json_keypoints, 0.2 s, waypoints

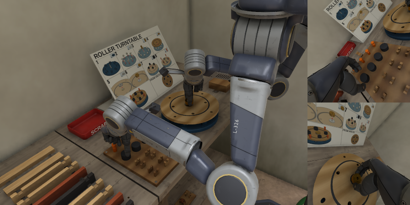R 403 18 875, 0 0 -100, 61 -79 0, 24, tips 14 28 124, 24 67 125, 6 66 125, -10 43 56, -22 42 51. L 424 350 859, 0 0 -100, -92 38 0, 42, tips 15 -19 125, 24 -75 125, 7 -76 125, -10 -40 66, -21 -39 60. Base. Camera -105 714 1413, 61 -59 -53, -74 -67 -9
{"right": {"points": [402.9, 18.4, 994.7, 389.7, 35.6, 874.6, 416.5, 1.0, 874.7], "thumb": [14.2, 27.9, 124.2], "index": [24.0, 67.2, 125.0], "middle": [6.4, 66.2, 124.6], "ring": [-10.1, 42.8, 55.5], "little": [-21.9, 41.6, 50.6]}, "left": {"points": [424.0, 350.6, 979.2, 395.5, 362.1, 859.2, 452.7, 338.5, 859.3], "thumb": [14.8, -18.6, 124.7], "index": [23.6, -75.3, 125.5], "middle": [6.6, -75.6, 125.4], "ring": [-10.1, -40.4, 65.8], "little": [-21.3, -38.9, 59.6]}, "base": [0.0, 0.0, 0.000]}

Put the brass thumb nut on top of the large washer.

{"right": {"points": [403.7, 18.1, 995.2, 396.3, 30.3, 875.2, 411.2, 5.4, 875.3], "thumb": [19.4, 55.2, 114.2], "index": [21.5, 51.7, 120.3], "middle": [6.4, 55.1, 120.7], "ring": [-10.2, 43.0, 55.3], "little": [-21.5, 41.6, 50.5]}, "left": {"points": [423.9, 350.6, 979.4, 395.4, 362.2, 859.3, 452.6, 338.5, 859.4], "thumb": [14.9, -18.4, 124.7], "index": [23.6, -75.4, 125.5], "middle": [6.6, -75.7, 125.4], "ring": [-10.2, -40.7, 65.2], "little": [-21.4, -39.4, 59.1]}, "base": [0.4, 0.2, 0.000]}
